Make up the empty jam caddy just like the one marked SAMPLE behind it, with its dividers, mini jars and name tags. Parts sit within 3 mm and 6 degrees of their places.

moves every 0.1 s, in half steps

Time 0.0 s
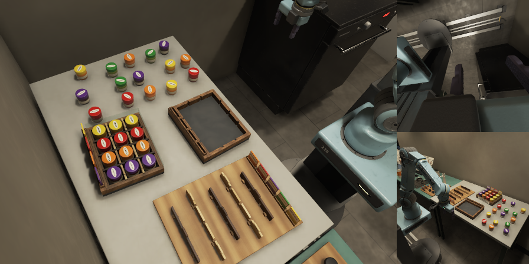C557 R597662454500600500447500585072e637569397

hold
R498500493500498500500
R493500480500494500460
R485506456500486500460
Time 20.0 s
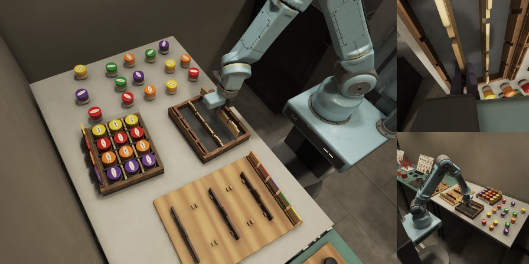C557 R537703399489599492416486448005e584583416

R500510500
R500520503502500501500
R500524503
R500520500
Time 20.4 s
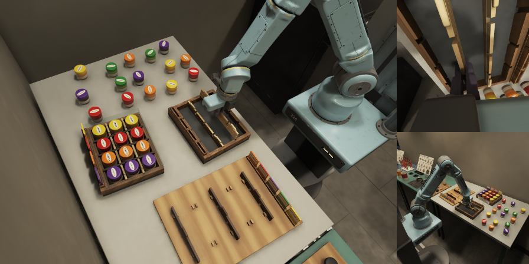C557 R537707399489599492416486448005e581585415

R500516500
R500512500
R504506501
R505504504
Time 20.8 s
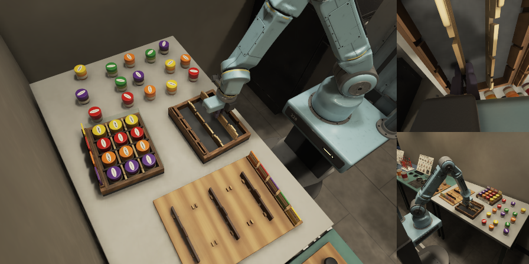C557 R537709399489599492416486448005e580586415

R505504504501500498500
R505504504502500497500
R502504501506500492500
R500506500509500484500
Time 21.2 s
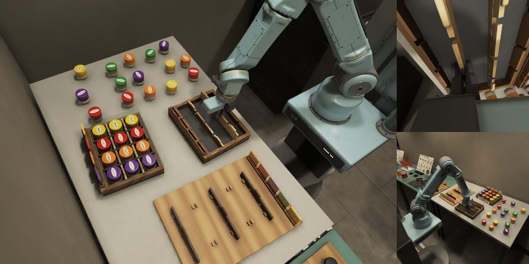C557 R537709400491599494416489447005e579587414

R501506498509500484500e488510469
R500504497508500489500
R500500500505500494500
hold
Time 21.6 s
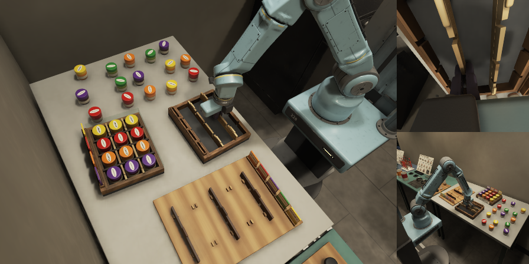C557 R537710400500600499415500447005e577588409

R499500502
hold
R500502500
R500510500
R503520500
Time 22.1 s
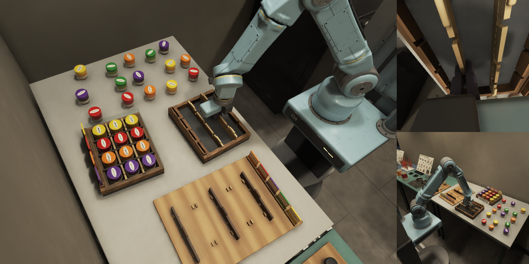C557 R537712400500600499415500447005e577589409

R502522501
R502516501
R503510500
R504506498
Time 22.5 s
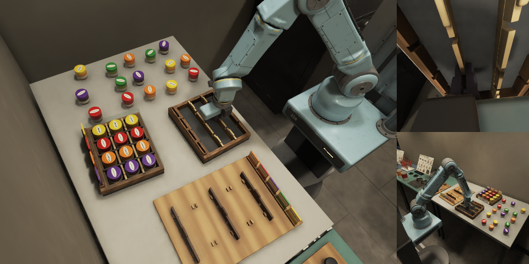C557 R537714399500600499415500447005e574591408

hold
hold
R500500500500500500500
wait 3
R500500500500500500513
hold
hold
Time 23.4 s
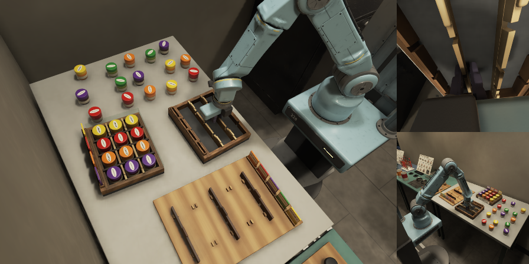C557 R537714399500600499415499447018e574591408

hold
R502498501
R504490501
R507476500
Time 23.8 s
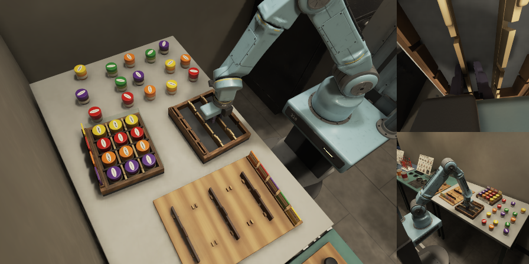C557 R538713400500600499415499447019e575590408

R506458499
R507452488
R513456462501502498500
R526468432501502498504
